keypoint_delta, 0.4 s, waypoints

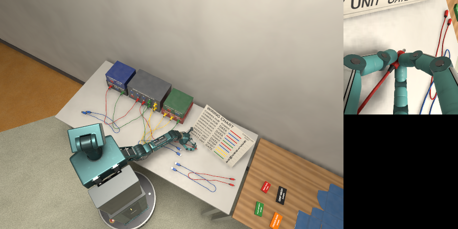R 296 1602 576, 74 56 -36, -13 -41 -90, 7, tips 0 -14 152, 5 3 148, -13 7 152. Base. Camera 2449, 7 88 47, 100 -8 0

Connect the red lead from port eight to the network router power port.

R498495501501496495503502507t500503499i503501501m504498498 B500500500
